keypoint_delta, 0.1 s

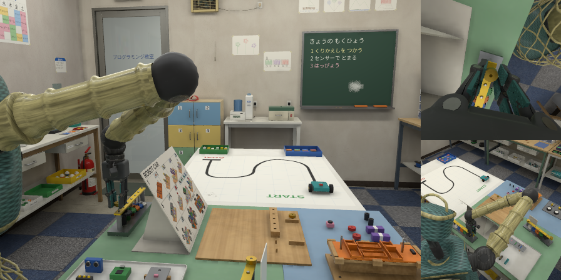R -332 445 1224, 0 100 0, -99 0 13, 24. Base. Camera 1309, 0 18 98, 100 1 0

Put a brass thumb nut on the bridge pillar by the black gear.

R500504500476501504524501497 B500500500
